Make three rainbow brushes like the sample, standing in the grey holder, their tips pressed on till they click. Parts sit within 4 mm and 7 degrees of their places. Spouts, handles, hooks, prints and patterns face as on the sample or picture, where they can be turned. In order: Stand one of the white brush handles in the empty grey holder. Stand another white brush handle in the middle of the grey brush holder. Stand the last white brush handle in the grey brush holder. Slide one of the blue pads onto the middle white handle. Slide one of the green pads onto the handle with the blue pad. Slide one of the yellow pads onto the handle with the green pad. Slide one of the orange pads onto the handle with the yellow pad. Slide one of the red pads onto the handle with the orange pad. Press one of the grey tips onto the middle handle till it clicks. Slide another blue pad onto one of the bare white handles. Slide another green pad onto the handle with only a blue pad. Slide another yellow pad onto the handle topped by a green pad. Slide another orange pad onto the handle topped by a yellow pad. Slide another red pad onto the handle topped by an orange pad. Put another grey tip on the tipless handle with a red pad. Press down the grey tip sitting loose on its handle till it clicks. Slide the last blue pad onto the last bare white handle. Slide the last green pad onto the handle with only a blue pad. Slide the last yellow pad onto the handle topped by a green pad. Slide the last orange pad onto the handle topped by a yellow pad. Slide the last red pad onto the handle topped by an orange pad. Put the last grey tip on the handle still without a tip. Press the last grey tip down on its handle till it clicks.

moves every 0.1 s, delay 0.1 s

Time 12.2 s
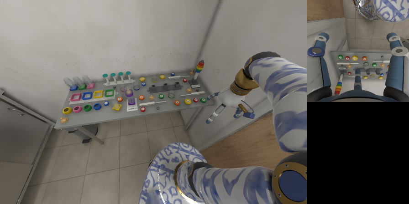C554 R582602315500600501405500531142t500418647i571541647m429541647e546525244

hold
R500497500
R500491500e500492500
R500484500e500483500
R501478500e500479500
R500475500e500479500
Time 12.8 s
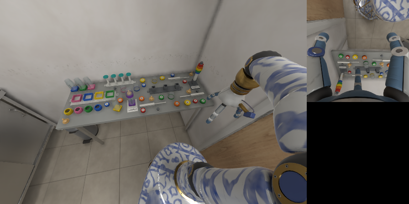C554 R582601315500600501405500531142t500418647i571541647m429541647e546527244

R500476500e500479499
R500478500e500479500
R500479500e500479500
R500480500e500479500
R500480500e500479500
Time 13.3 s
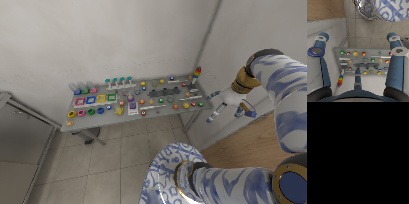C554 R582600315500600501405500531142t500418647i571541647m429541647e546527244

R500482500e500479501
R500488500e500481501
hold
hold
hold
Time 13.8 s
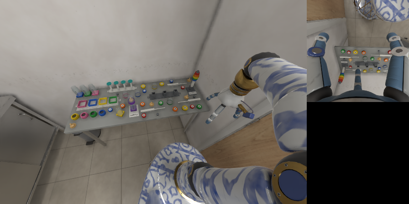C554 R582602316500600501405500531142t500418647i571541647m429541647e546525245

hold
hold
B501500501
B505502507
B513504517
B521507528
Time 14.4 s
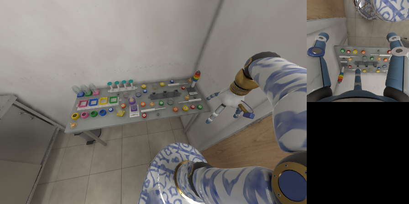C554 R582602316500600501405500531142t500418647i571541647m429541647e546525245

B528510538
B534512546
B538514553
B541516558
B543516560
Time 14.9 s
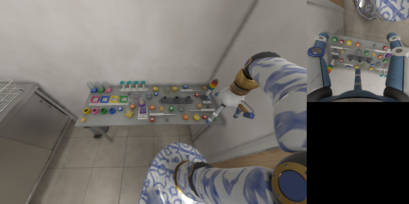C554 R582602316500600501405500531142t500418647i571541647m429541647e546525242

B544516560
B542516558
B540515554
B536513549
B530510541
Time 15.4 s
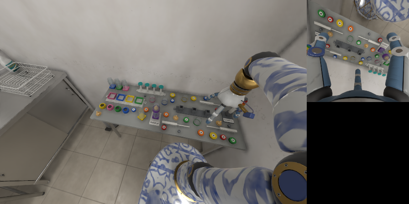C554 R582602315500600500405500531142t500418647i571541647m429541647e546525242

B523508532
B516506522
B509503512
hold
hold
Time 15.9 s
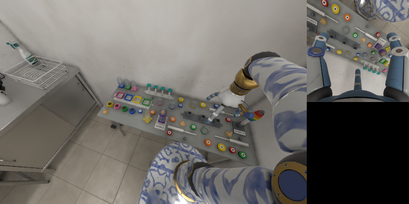C554 R582602315500600500405500531142t500418647i571541647m429541647e546525244

hold
hold
hold
hold
R507508498500505500500t500503500i497499500m503499500
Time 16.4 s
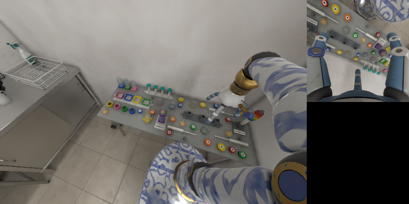C554 R582602316500600501405500531142t500418647i571541647m429541647e546525245

R516517497500510499500t500509500i493496500m507496500
R523524496501514499500t500512500i490494500m510494500
R527527495501517499500t500510500i491494500m509494500
R528529494501518498500t500508500i491495500m509495500
R528530495501518498500t500506500i491495500m509495500
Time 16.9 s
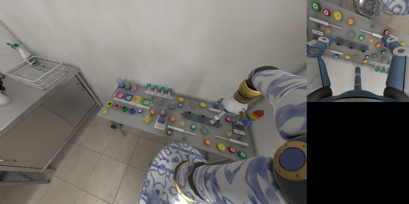C554 R592612314501600501413500550124t500430647i561535647m439535647e549525249

R528530495500519498500t500505500i491495500m509495500
R529530494500519498500t500505500i491495500m509495500
R529530494501518498500t500507500i491495500m509495500
R528530494501518498500t500508500i491494500m509494500
R527530495501518498500t500508500i490494500m510494500
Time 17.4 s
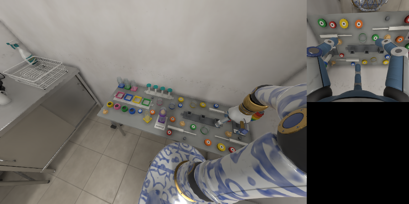C554 R609630310504600501438502579095t500441647i546527647m454527647e558526258

R528530495501519498500t500508500i490494500m510494500
R528530495501519498500t500508500i490494500m510494500
R528530495501518498500t500508500i489494500m511494500
R528530495501518498500t500510500i495497500m505497500
R528530495500518498500t500512499i495497499m505497499
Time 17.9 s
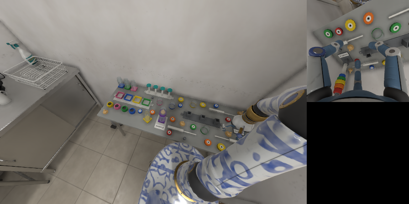C554 R624647308506600500469502595064t500453647i532518647m468518647e571530269

R528529495500518498500t500512500
R528528496501518498500t500507498i488493496m512493496
R527528495501519498500t500501500i499500500m501500500
R527528495501519498500t500504499i497498499m503498499
R527528496501518498500t500502501i505503502m495503502
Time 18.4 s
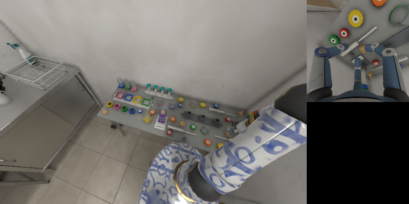C554 R640663305508600498504501600045t500465646i525514645m475514645e585539280

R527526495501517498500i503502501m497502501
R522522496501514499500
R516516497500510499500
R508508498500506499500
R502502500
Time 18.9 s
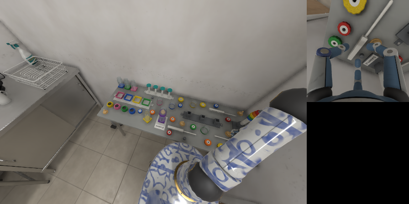C554 R651675303509600497530500595049t500467647i528516646m472516646e596550287

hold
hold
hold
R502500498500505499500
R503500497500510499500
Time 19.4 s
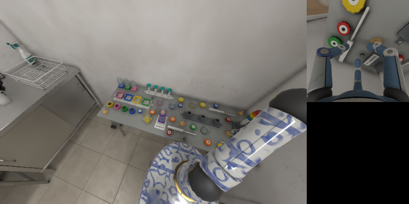C554 R652675303510599497531500595049t500467647i528516646m472516646e596551287

R504500495500514499500
R505499494500517499500
R506499493500519499500
R506500493500519499500
R506500493500519499500
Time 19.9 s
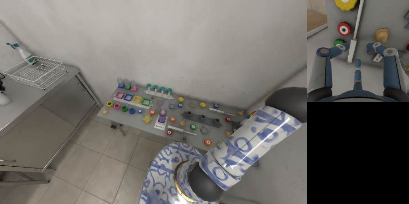C554 R654675300510599494559499581049t500467647i528516646m472516646e596552290

R506500494500519499500
R506500493499518498500
R506500493499518498500
R506499493500519499500
R506499493500519499500
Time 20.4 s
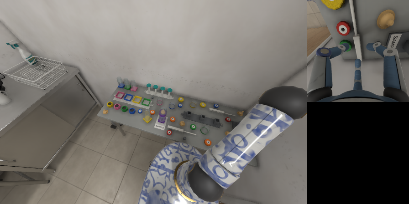C554 R658675296510599490583498555049t500467647i528516646m472516646e596554293

R505500493500518499500
R505500494500518499500
R505500495500515499500
R504500496500511499500
hold
